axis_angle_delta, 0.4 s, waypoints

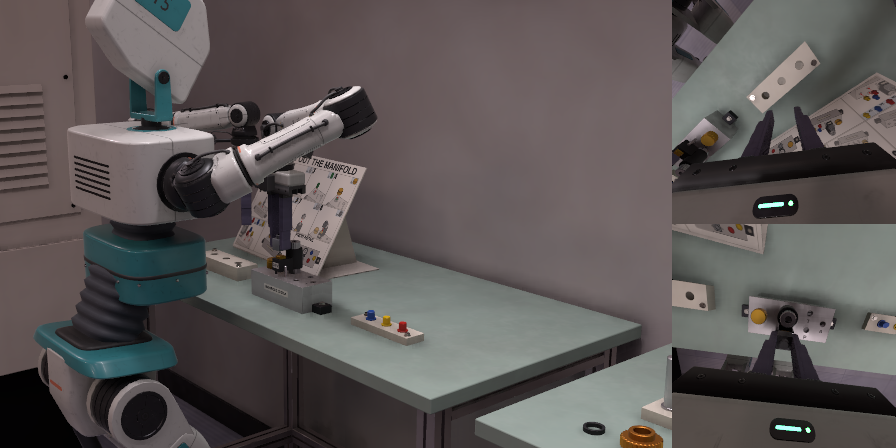R 334 -80 956, 0 0 -100, 2 -100 0, 25. L 412 180 956, 0 0 -100, 52 85 0, 38. Base. Camera -839 -1777 1462, 60 77 -22, 79 -62 0

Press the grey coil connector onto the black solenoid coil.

right position: 0.0 0.0 -0.4; rotation: 0.22 -0.41 -0.88 0.1; gripper: 0.0
base: 0.0 0.0 0.0
